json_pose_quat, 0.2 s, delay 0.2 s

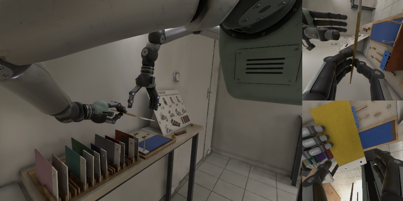R 485 -4 1045, 1 14 -99, -25 -96 -14, 108, tips 0 -64 145, 23 62 147, 0 62 147, -23 62 147. L 565 60 1008, 1 -99 -15, -1 15 -99, 0, tips 0 9 144, 23 -5 146, 0 -6 146, -23 -6 147. Base. Camera 28 496 1166, 63 -77 -14, -77 -64 5
{"right": {"position": [0.485, -0.004, 1.045], "rotation": [0.069, -0.989, 0.127, 0.005], "gripper": 0.108, "thumb": [0.000, -0.064, 0.145], "index": [0.023, 0.062, 0.147], "middle": [0.000, 0.062, 0.147], "ring": [-0.023, 0.062, 0.147]}, "left": {"position": [0.565, 0.060, 1.008], "rotation": [0.001, -0.005, 0.758, -0.652], "gripper": 0.000, "thumb": [0.000, 0.009, 0.144], "index": [0.023, -0.005, 0.146], "middle": [0.000, -0.006, 0.146], "ring": [-0.023, -0.006, 0.147]}, "base": [0.000, 0.000, 0.000]}

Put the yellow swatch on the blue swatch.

{"right": {"position": [0.485, 0.001, 1.038], "rotation": [0.080, -0.997, 0.001, 0.005]}, "left": {"position": [0.565, 0.057, 1.008], "rotation": [0.005, -0.007, 0.740, -0.672], "thumb": [0.000, -0.013, 0.132], "index": [0.023, 0.009, 0.139], "middle": [0.000, 0.003, 0.141], "ring": [-0.023, 0.007, 0.140]}}
